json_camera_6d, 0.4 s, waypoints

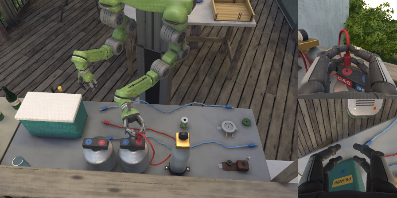R -383 -73 1453, 1 62 78, 90 34 -28, 30, tips 18 -23 147, 18 22 147, -18 22 147, -18 -22 147. L -51 168 1069, 37 72 -58, -93 29 -23, 1, tips 18 11 145, 18 -6 143, -18 -14 145, -18 16 145. Base. Camera 2033, -1 -62 -78
{"right": {"position": [-0.383, -0.073, 1.453], "rotation": [0.435, -0.706, 0.558, 0.900, 0.335, -0.278], "gripper": 0.030, "thumb": [0.018, -0.023, 0.147], "index": [0.018, 0.022, 0.147], "middle": [-0.018, 0.022, 0.147], "ring": [-0.018, -0.022, 0.147]}, "left": {"position": [-0.051, 0.168, 1.069], "rotation": [-0.006, -0.626, -0.780, -0.930, 0.291, -0.227], "gripper": 0.001, "thumb": [0.018, 0.011, 0.145], "index": [0.018, -0.006, 0.143], "middle": [-0.018, -0.014, 0.145], "ring": [-0.018, 0.016, 0.145]}, "base": [0.000, 0.000, 0.000]}

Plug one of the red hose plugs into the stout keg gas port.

{"right": {"position": [-0.383, -0.072, 1.454], "rotation": [0.435, -0.706, 0.559, 0.900, 0.335, -0.278], "gripper": 0.030, "thumb": [0.018, -0.023, 0.147], "index": [0.018, 0.023, 0.147], "middle": [-0.018, 0.023, 0.147], "ring": [-0.018, -0.023, 0.147]}, "left": {"position": [-0.051, 0.175, 1.077], "rotation": [-0.005, -0.630, -0.777, -0.929, 0.289, -0.229], "gripper": 0.000, "thumb": [0.018, -0.016, 0.128], "index": [0.018, 0.028, 0.119], "middle": [-0.018, 0.026, 0.119], "ring": [-0.018, -0.025, 0.119]}, "base": [0.000, 0.000, 0.000]}
